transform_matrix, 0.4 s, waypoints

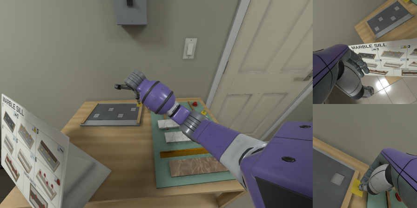R 663 -251 104, 10 -1 -99, 80 -59 9, 0, tips 15 42 124, 16 54 125, 6 45 63, -10 42 56. L 559 292 423, -37 21 -91, -79 44 42, 30, tips 15 -24 125, 23 -69 125, 6 -69 125, -10 -40 66. Base. Head -33 36. Camera 172 -48 466, 67 -44 -59, -55 -83 0
right matrix: 0.589 0.802 0.103 0.663 0.806 -0.591 -0.008 -0.251 0.054 0.088 -0.995 0.104; gripper: 0.000; thumb: 0.015 0.042 0.124; index: 0.016 0.054 0.125; middle: 0.006 0.045 0.063; ring: -0.010 0.042 0.056
left matrix: -0.488 -0.790 -0.370 0.559 -0.873 0.442 0.207 0.292 0.000 0.424 -0.905 0.423; gripper: 0.030; thumb: 0.015 -0.024 0.125; index: 0.023 -0.069 0.125; middle: 0.006 -0.069 0.125; ring: -0.010 -0.040 0.066
base: 0.000 0.000 0.000
head: -0.584 0.633

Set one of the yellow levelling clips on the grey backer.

right matrix: 0.618 0.774 0.140 0.698 0.783 -0.621 -0.022 -0.151 0.070 0.123 -0.990 0.099; thumb: 0.016 0.053 0.120; index: 0.018 0.043 0.121
left matrix: -0.488 -0.790 -0.370 0.559 -0.873 0.442 0.206 0.293 0.001 0.424 -0.906 0.423; middle: 0.006 -0.069 0.126
head: -0.582 0.633
